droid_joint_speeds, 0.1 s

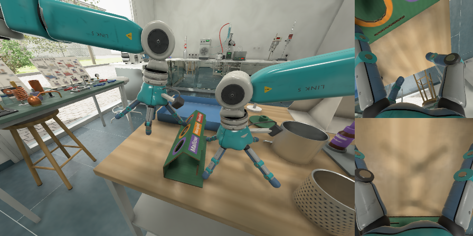R joints 73 21 -87 81 -106 84 124, 432 -85 5, -1 -21 -98, -68 72 -14, 126, tips 0 -105 99, 104 0 100, 0 104 100, -105 0 100. L joints 75 39 -79 95 -99 91 -94, 440 168 91, -6 18 -98, -96 -27 1, 66, tips 0 40 120, 101 0 103, 0 -40 120, -95 0 110. Torso joints 519. Base. Head 13 30. Camera 164 21 288, 84 20 -50, 23 -97 0

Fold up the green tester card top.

[0.00, 0.00, 0.00, -0.01, 0.00, 0.00, -0.01, 0.00, 0.000, 0.000, 0.000, 0.000, 0.000, 0.000, 0.000, 0.000, 0.000, 0.000, 0.000, 0.000, -0.04, -0.06, -0.03, -0.06, -0.05, -0.05, 0.00, 0.47, 0.000, 0.000, 0.000, 0.000, 0.000, 0.000, 0.000, 0.000, 0.000, 0.000, 0.000, 0.000, 0.000, 0.000, 0.000, 0.00, 0.00, 0.00]
